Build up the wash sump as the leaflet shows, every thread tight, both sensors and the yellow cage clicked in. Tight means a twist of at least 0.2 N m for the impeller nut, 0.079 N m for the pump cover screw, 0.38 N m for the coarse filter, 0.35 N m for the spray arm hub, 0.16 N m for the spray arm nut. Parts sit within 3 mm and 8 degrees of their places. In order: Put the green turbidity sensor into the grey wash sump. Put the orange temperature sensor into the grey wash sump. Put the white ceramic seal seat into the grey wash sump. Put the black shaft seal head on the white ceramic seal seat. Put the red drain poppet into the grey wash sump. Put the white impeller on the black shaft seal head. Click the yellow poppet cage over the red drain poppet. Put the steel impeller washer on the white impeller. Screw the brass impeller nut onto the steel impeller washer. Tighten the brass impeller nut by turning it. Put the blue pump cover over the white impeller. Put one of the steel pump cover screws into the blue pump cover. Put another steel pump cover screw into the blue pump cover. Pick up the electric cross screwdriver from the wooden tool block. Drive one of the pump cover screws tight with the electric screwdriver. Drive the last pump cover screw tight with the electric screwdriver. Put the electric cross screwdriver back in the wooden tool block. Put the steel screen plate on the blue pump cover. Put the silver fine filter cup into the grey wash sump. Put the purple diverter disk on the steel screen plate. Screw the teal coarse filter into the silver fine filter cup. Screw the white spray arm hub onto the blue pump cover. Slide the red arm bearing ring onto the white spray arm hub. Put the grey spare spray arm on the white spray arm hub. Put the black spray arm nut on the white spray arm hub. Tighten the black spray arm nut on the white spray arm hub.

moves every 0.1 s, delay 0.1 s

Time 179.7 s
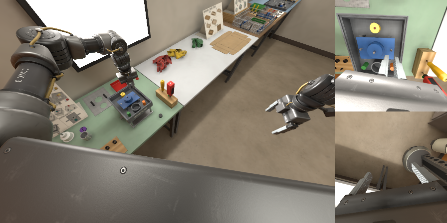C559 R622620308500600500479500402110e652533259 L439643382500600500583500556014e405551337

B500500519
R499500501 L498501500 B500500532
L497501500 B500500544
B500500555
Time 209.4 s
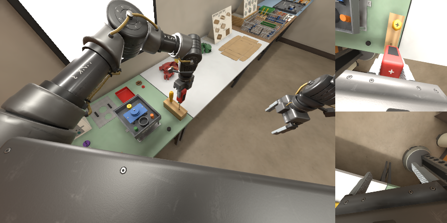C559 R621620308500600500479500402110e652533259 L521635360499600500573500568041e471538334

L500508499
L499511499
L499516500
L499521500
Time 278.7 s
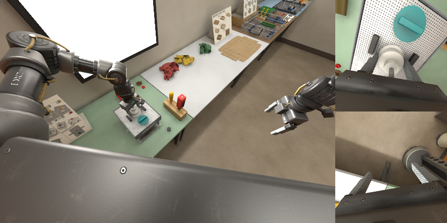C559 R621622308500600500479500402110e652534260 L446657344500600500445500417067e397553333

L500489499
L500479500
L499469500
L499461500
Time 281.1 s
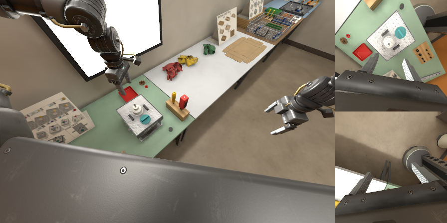C559 R621622308500600500479500402110e652534257 L450602343500600500483500401067e396513326

L496501500 B500500563
R497499501 B500500567
B500500565
L500499499 B500500560
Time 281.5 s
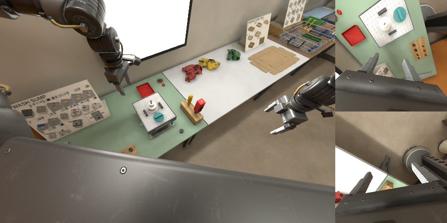C559 R621622308500600500479500402110e653534256 L450602343500600500483500401067e398513327

B500500551
B500500538
R501500499 L502500500 B500500521
R502500499 B502500506
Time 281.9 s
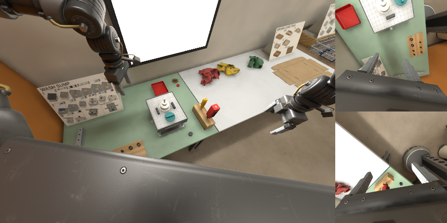C559 R621622308500600500479500402110e653534259 L450602343501600500483500401067e396513325

R503501498 L503499500 B511500499
B524500498
B536500498
B547500498
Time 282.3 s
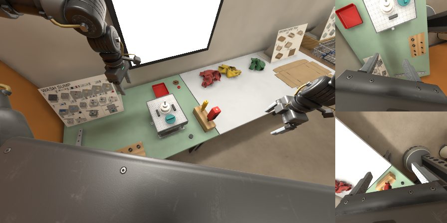C559 R622621308500600500479500402110e652534262 L450601344500600500483501401067e395513327

B555500498
B560500498
B560500498
B559500498
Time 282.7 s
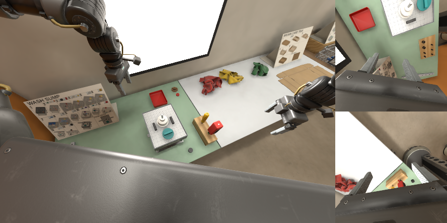C559 R622622307500600500479500402110e652534256 L450602343500600499483500401067e395513320

B553500498
B546500499
B536500499
B523500500
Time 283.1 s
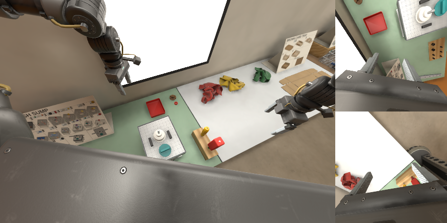C559 R621622307500600499479499402110e652534257 L450602343500600499483499401067e394513321

B511500501
B502500507
B499500520
R499498498 B499500536
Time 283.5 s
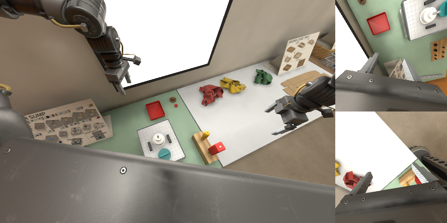C559 R621622308500600500479500402110e652534259 L450602343500600500483500401067e395513325

R497499503 L497502502 B500500550
B500500560
R497500504 B500500567
B500500570
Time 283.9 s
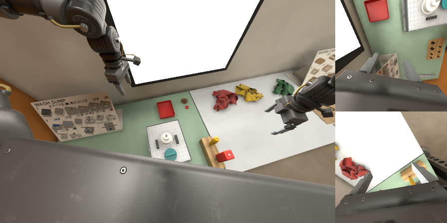C559 R621622308500600500479500402110e652534260 L450602343500600500483500401067e394513324

L499498496 B500500570
B500500569
B500500562
B500500553
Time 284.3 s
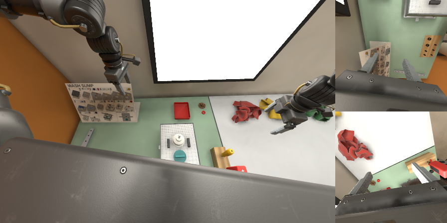C559 R621621308500600500479500402110e653534257 L450602343500600500483500401067e397513327

R501501500 B500500542
L502500500 B500500528
R502500498 B500500513
R503500497 L503499499
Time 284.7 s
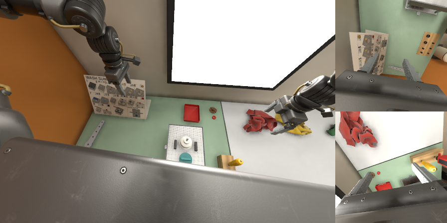C559 R621622308500600499479500402110e653534259 L450602343501600500483500401067e396513324

hold
hold
hold
hold
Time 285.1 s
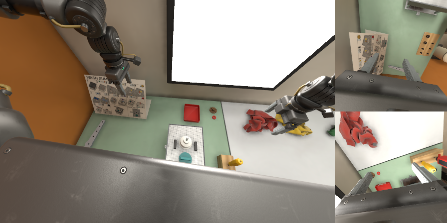C559 R621622308500600500479500402110e652534260 L450602343500600500483500401067e394513325

hold
hold
hold
hold
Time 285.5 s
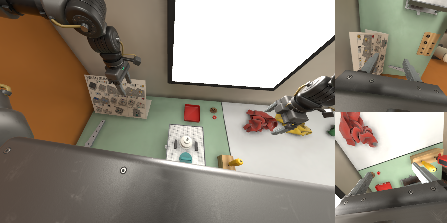C559 R622622308500600500479500402110e653534260 L450602343500600500483500401067e395513325

hold
R494510508500502500460
R489521516500504500460
R485531524500505500460
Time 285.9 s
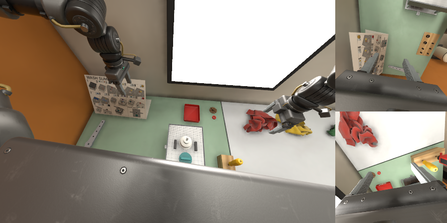C559 R620624310500600500477500403099e652534262 L450602343500600500483500401067e395513325

R482537528500506500460
R481540530500507500463
R480541530501507500500
R480541530501507500500
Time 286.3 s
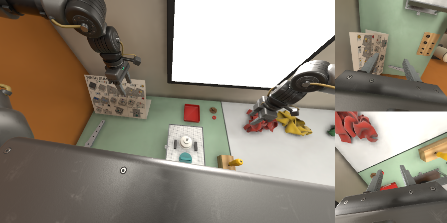C559 R614637319500600499470499405049e645540276 L450602343500600500483500401067e395513324

R480540529501507500500e476522535
R481540530501507500500
R481540531501507500500
R481541531501507500500
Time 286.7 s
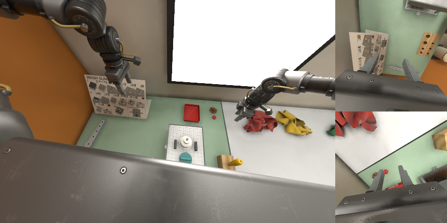C559 R606656333500600499459499409041e635550291 L450602343500600500483500401067e395513325

R481541530501507500500
R480541530501507500500
R480540530501507500500
R482538528501507500500
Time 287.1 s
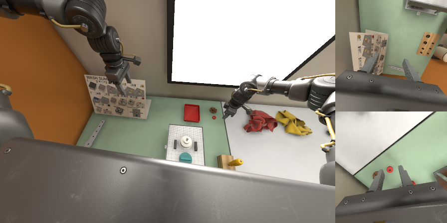C559 R598673345500600499451499413041e622563302 L450602343500600500483500401067e395513325

R484535524501506500500
R490530515501504500500
R497524507
R501515501
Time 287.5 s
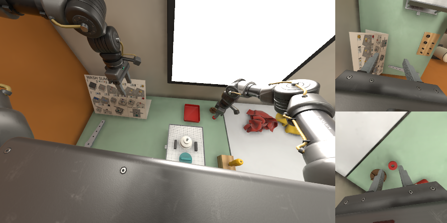C559 R592687353500600500444500417041e607576308 L450602343500600500483500401067e395513324

R501507500
R500502500500500500500
hold
hold
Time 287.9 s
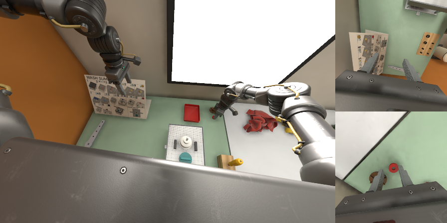C559 R592690354500600500444500417041e604579309 L450602343500600500483500401067e395513325

hold
hold
hold
R497506498
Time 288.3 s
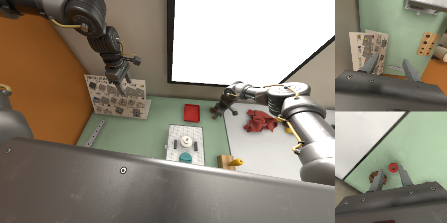C559 R592690354500600500444500417041e604579308 L450602343500600500483500401067e395513324

R494511497
R495514497
R498511498
R500507499
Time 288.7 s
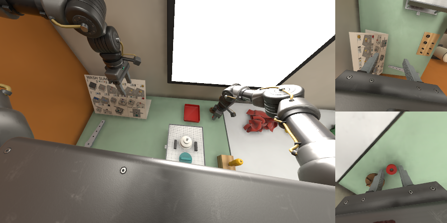C559 R591694353500600500444500417041e603582308 L450602343500600500483500401067e395513324

R500502500
hold
hold
R500500500500500499460
hold
